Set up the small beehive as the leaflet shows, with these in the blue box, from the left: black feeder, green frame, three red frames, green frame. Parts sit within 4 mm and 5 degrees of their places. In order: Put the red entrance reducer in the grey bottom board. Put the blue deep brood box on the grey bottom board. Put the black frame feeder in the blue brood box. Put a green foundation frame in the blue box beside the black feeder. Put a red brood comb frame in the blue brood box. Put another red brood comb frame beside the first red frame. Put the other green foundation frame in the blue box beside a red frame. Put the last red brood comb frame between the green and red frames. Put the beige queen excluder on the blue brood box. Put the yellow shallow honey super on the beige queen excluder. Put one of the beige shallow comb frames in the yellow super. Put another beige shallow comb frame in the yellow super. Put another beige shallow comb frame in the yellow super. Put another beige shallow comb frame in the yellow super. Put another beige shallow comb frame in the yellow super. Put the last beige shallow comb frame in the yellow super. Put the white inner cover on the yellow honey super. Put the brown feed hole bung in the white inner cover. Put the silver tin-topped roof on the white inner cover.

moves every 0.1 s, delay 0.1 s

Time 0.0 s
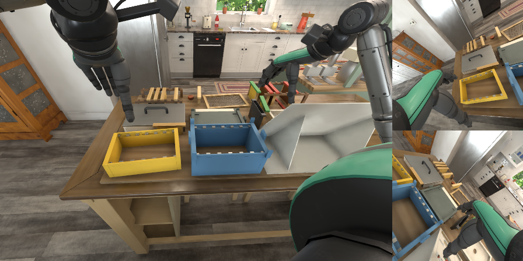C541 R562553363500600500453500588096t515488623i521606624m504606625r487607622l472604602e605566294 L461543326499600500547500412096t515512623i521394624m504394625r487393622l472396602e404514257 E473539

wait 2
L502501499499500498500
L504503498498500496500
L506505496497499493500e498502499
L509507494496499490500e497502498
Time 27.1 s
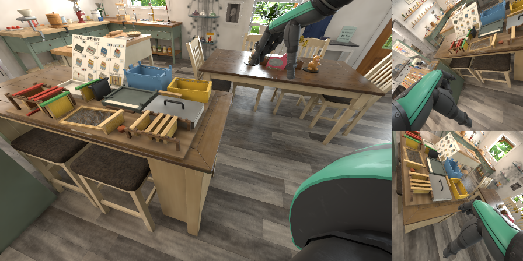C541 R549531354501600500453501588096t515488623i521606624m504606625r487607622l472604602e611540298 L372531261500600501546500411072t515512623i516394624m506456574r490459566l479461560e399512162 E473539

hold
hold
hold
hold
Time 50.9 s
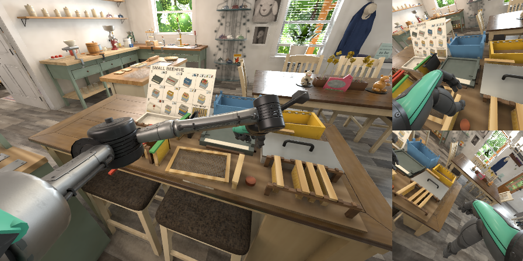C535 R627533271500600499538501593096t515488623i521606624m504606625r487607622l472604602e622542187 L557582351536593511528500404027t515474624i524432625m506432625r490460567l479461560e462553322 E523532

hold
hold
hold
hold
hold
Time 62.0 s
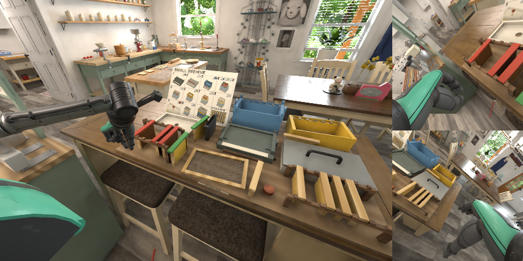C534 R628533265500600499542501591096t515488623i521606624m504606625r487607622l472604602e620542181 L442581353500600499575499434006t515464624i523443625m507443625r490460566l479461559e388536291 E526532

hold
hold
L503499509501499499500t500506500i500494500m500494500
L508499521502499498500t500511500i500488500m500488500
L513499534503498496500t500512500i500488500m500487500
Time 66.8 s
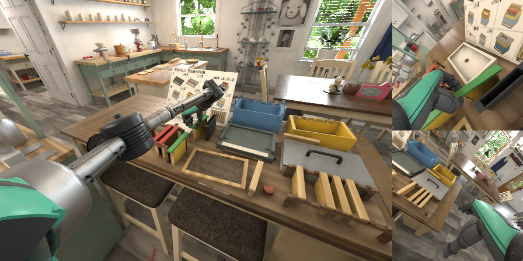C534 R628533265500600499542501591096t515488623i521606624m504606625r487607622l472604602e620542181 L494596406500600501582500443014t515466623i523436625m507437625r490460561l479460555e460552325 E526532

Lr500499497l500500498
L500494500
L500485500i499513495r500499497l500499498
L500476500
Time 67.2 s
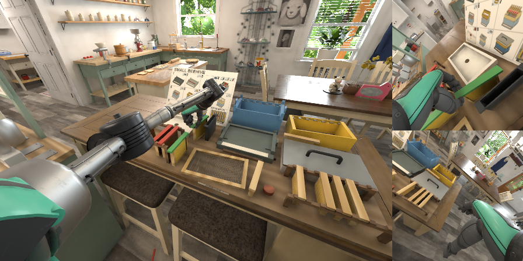C534 R628533265500600499542501591096t515488623i521606624m504606625r487607622l472604602e620542181 L494593406500600501582501443014t515466623i523437625m507437625r490459558l479460553e459550325 E526532

L500471499e499485503
L499469499r500499499l500499499
L499470500
L499471500
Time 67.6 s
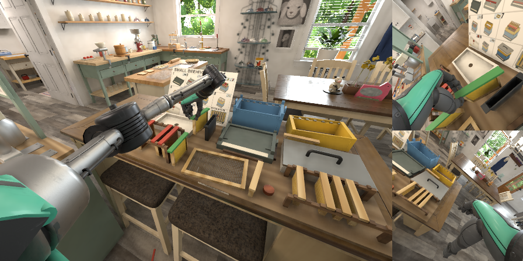C534 R628533265500600499542501591096t515488623i521606624m504606625r487607622l472604602e620542181 L494580405500600501582500443014t515466624i524437625m507437625r490458557l478459552e459545326 E526532

L500470500i498512496r500499499
L500470498
L499470496500500501500
L498475495500502501500
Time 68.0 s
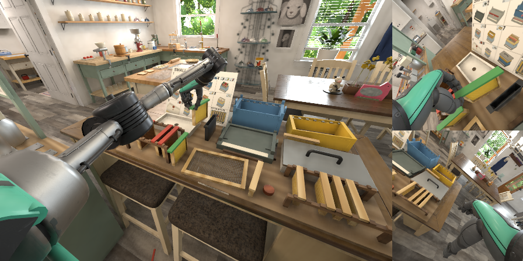C534 R628533265500600499542501591096t515488623i521606624m504606625r487607622l472604602e620542181 L494567405500600501582501443014t515466623i523437625m507437625r490458556l478459551e460539326 E526532

L498483495500507501500
L497489495500513501500
L496492495500517501500
L496492494500518500500e473501501
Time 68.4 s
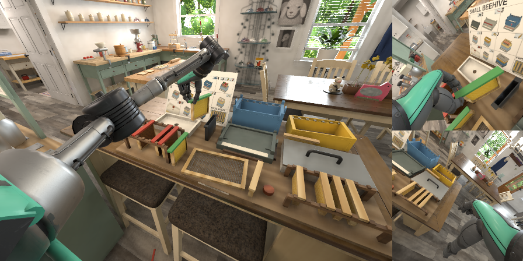C534 R628533265500600499542501591096t515488623i521606624m504606625r487607622l472604602e620542181 L493562402498600501571502430014t515466623i523437625m507437625r490458556l478459551e453539327 E526532

L497492492499518500500e473500499
L497492491499519501500
L496493491500519501500
L496494491500519501500
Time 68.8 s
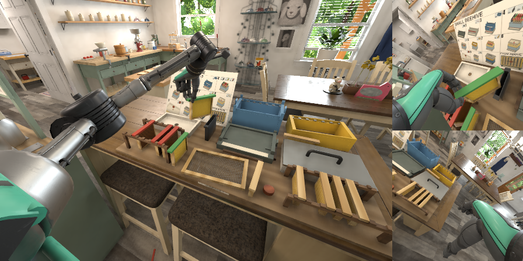C534 R628533265500600499542501591096t515488623i521606624m504606625r487607622l472604602e620542181 L492559399497600501548503413014t515466623i523437625m507437625r490458556l478459551e441540326 E526532

L496494490500519501500
L496493491500518501500
L495494491499518501500
L496494490499519501500
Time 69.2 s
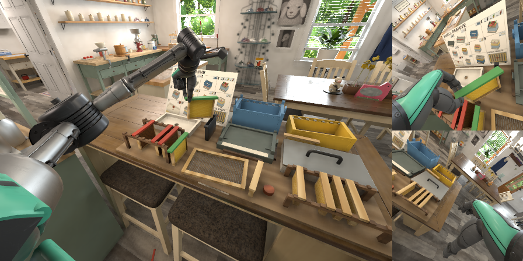C534 R628533265500600499542501591096t515488623i521606624m504606625r487607622l472604602e620542181 L490556395495600502522503403014t515466623i523437625m507437625r490458556l478459551e432541324 E526532

L496494490500519500500
L496494491500519500500
L496494491499518501500e481497493
L496493491499518501500
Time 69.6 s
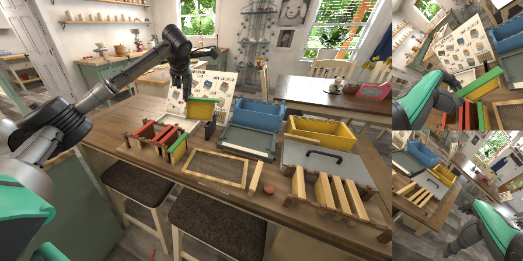C534 R628533265500600499542501591096t515488623i521606624m504606625r487607622l472604602e620542181 L488554391494600503494502400014t515466623i523437625m507437625r490458556l478459551e424540322 E526532

L496493490500519501500
L496494490500519501500
L495494491500518500500
L495494491500518500500
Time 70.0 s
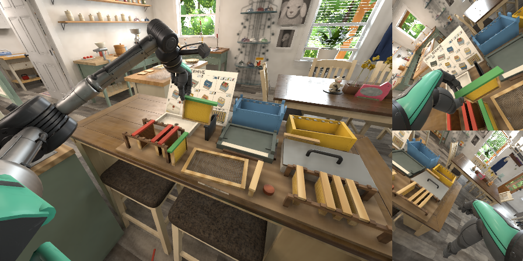C534 R628533265500600499542501591096t515488623i521606624m504606625r487607622l472604602e620542181 L486552387494600504466502406014t515466623i523437625m507437625r490458556l478459551e417540319 E526532

L496494490500519501500
L496494490500519501500
L496494490500519500500
L495494491501518500500
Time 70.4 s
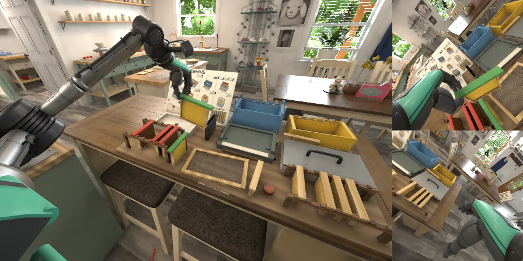C534 R628533265500600499542501591096t515488623i521606624m504606625r487607622l472604602e620542181 L485549382494600506440502420014t515466623i523437625m507437625r490458556l478459551e412540316 E526532

L495493491501518500500
L495494490501519500500
L496494490501519500500
L496494490501519500500
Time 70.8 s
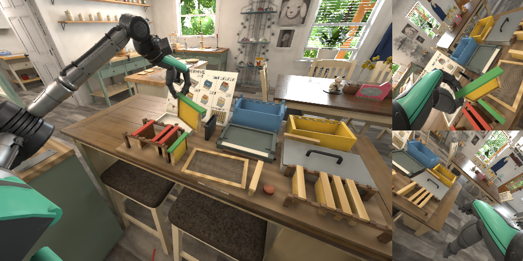C534 R628533265500600499542501591096t515488623i521606624m504606625r487607622l472604602e620542181 L483547378496599510420503440014t515466623i523437625m507437625r490458556l478459551e409540313 E526532

L496494490501519500500
L495494491501518500500
L495494491500518500500
L496494490500519501500e499497499
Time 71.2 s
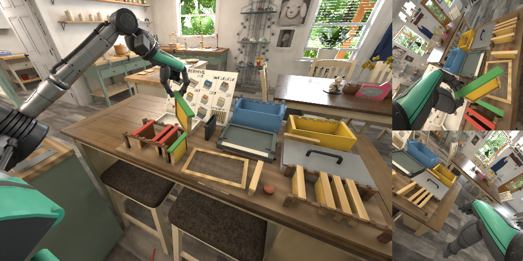C534 R628533265500600499542501591096t515488623i521606624m504606625r487607622l472604602e620542181 L481544374499599513407503464014t515466623i523437625m507437625r490458556l478459551e408540312 E526532

L496494490501519501500
L495494491501518500500
L495495490501518500500
L496494490501519500500
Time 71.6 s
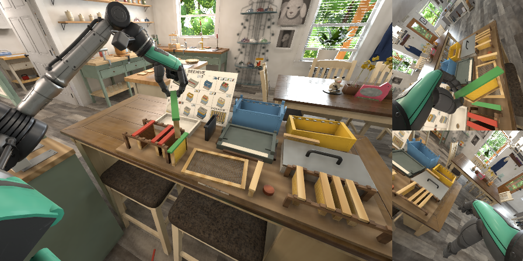C534 R628534265500600499542501591096t515488623i521606624m504606625r487607622l472604602e620542181 L480542370502599515400503492014t515466623i523437625m507437625r490458556l478459551e408540313 E526532

L496494491501519501500
L496494491501518501500
L496494491501518500500
L496494491501518500500
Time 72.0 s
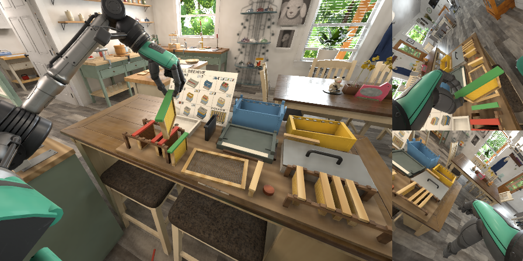C534 R628534265500600499542501591096t515488623i521606624m504606625r487607622l472604602e620542181 L478540366506599515402502520014t515466623i523437625m507437625r490458556l478459551e410540314 E526532

L496494491500517501500
L497495493500514501500
L498497495500510500500t501477491i498513495m499512495r499499500
L499499497500505500500
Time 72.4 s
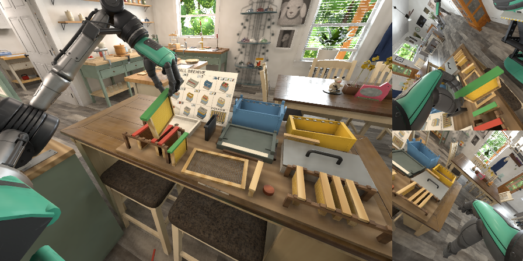C534 R628534265500600499542501591096t515488623i521606624m504606625r487607622l472604602e620542181 L477538363509599515409502540014t515466623i523437625m507437625r490457556l478459551e412539316 E526532

hold
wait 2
L500499500
Ri501500500r500492501l500499501
Ri502500500m501500500r500462496l502480507
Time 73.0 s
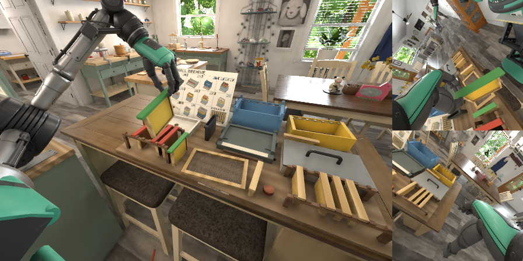C534 R628534265500600499542501591096t515488623i521606624m504606625r487607622l472604602e620542181 L477538363509599515409502541014t514467624i523438625m507437625r490457556l478459551e413539316 E526532

Rm502500500r502437471l505448499
Ri502500500m502500500r502445450l507437472
Rr502471450l505456452
Rr501494471l502485459
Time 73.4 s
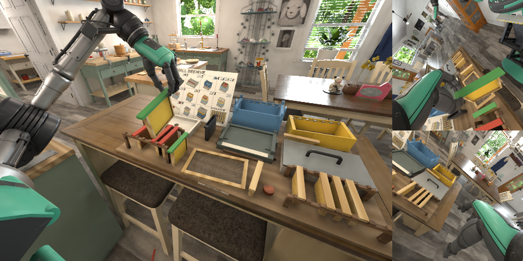C534 R628534265500600499542501591096t515488623i523605624m506606625r489541585l478544591e620542181 L477538363509599515409502541014t514467624i523438625m507437625r490457556l478459551e413539316 E526532

hold
Rr501501497l500501495
Rl501500498 B500501504
B502503514
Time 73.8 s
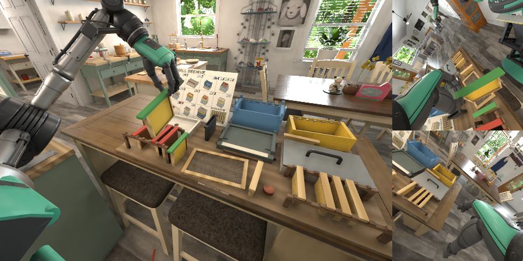C534 R628534265500600499542501591096t515488623i524605624m506606625r490540567l478539561e620542182 L477538363508599515409502541014t514467624i523438625m507437625r490457556l478459551e412539316 E526532

B504505527
B505508541
B506511553
Lt503477491 B507513563
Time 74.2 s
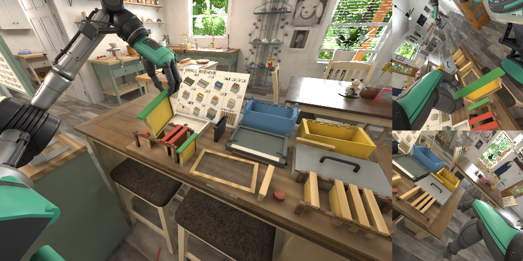C534 R628534265500600499542501591096t515488623i524605624m506606625r491541566l479539560e620542185 L477537363508599515409501541014t514467624i523438625m507437625r490457556l478459551e410539315 E526532

B507515569
B508515572
B508515572
B508514569
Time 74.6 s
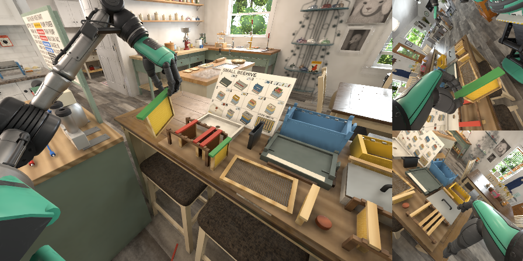C534 R628533265500600499542501591096t515488623i524605624m506606625r491541566l479539560e621542185 L477538363509599515409502541014t514467624i523438625m507437625r490457556l478459551e410539314 E526532

B507513562
B506511553
B504508541
B503505527
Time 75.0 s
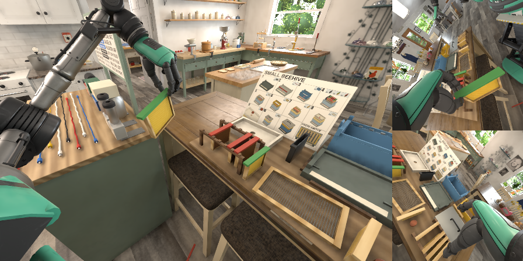C534 R628534265500600499542501591096t515488623i524605624m506606625r491541566l479539560e621542182 L477538363509599515409502541014t514467624i523438625m507437625r490457556l478459551e412539315 E526532

B502503512
hold
hold
hold
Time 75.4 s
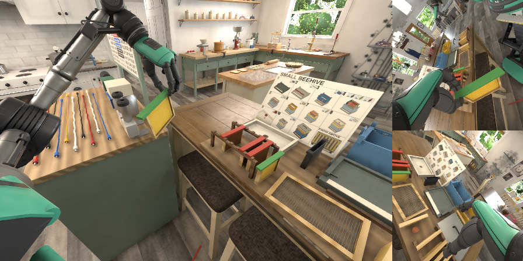C534 R628534265500600499542501591096t515488623i524605624m506606625r491541566l479539560e620542181 L477538363509599515409502541014t514467624i523438625m507437625r490457556l478459551e413539316 E526532

hold
hold
hold
Re501504504
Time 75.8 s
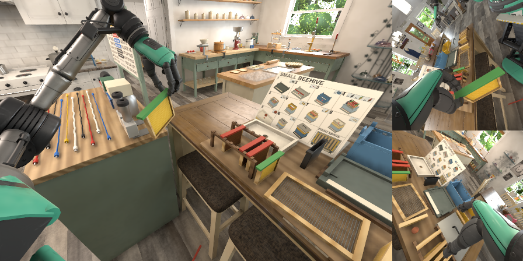C534 R628534265500600499542501591096t515488623i524605624m506606625r491541566l479539560e620542181 L477538363509599515409502541014t514467624i523438625m507437625r490457556l478459551e413539316 E526532

Re502507508
Re502508508 Lt504477491
Re502509509
R498502503500499500500t500504501i500493501m500496500e502508510
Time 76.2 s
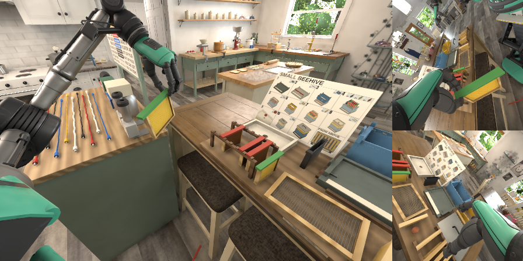C534 R628534265500600499542501591096t515488623i524605624m506606625r491541566l479539560e621546185 L477538363508599515409502541014t515467624i523437625m507437625r490457556l478459551e413539316 E526532

R493507511500496500500t500510501i500487501m500490500
R488513521500493500500t500511501i500486501m500488500
R484517529500491500500t500512500i500488500m500488500e501485498
R481520534500489500500t500512500i500489500m500488500e503491507
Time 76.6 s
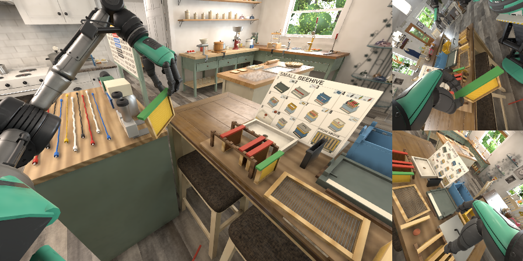C534 R625537271500600499535501594081t515498624i524592626m506596625r491541566l479539560e621543185 L477537363508599515409502541014t515467624i523437625m507437625r490457556l478459551e413539316 E526532

R479522537501488500500t500513500i500489500m500488500e505509524
R477523541502487500500t500514500i500489500m500488500
R476524543501487500500t500512500i500488500m500488500
R476523542501487500500t500510500i500495500m500488500
